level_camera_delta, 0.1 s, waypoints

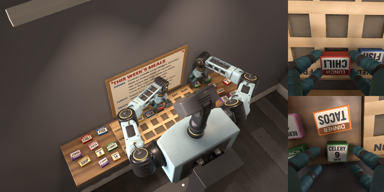R 315 1415 1112, -2 100 3, -92 0 -38, 53, tips 19 -34 131, 19 35 131, -19 34 131, -19 -34 131. L 61 1408 917, -1 100 0, -87 -1 -50, 44, tips 19 29 131, 19 -31 131, -19 -31 131, -19 30 131. Base. Camera 1461, -2 82 58, 100 3 0

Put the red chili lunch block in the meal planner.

R498500500500500500499t500500500i500500500m500500500 L499501500500499499485t500484496i500526492m500525492r500476492 B500501500
